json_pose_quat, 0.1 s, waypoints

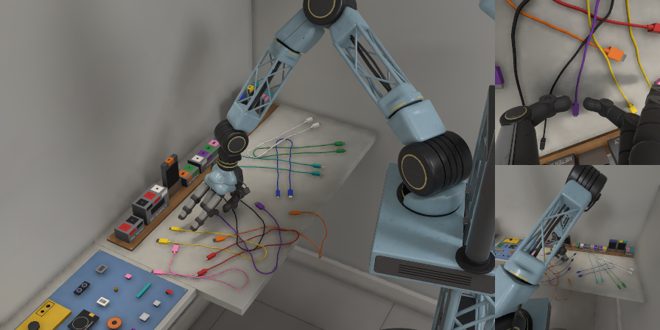R 664 -108 843, 13 11 -99, 57 81 16, 18, tips 0 -22 158, 30 124 158, 0 19 160, -30 125 157. Base. Camera 116 1435 2290, 22 -76 -61, -96 -27 -2
{"arm": {"position": [0.664, -0.108, 0.843], "rotation": [0.044, 0.302, 0.950, 0.070], "gripper": 0.018, "thumb": [0.000, -0.022, 0.158], "index": [0.030, 0.124, 0.158], "middle": [0.000, 0.019, 0.160], "ring": [-0.030, 0.125, 0.157]}, "base": [0.000, 0.000, 0.000]}

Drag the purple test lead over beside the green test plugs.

{"arm": {"position": [0.661, -0.107, 0.856], "rotation": [0.043, 0.298, 0.951, 0.070], "gripper": 0.019, "thumb": [0.000, -0.023, 0.158], "index": [0.030, 0.125, 0.157], "ring": [-0.030, 0.124, 0.158]}}
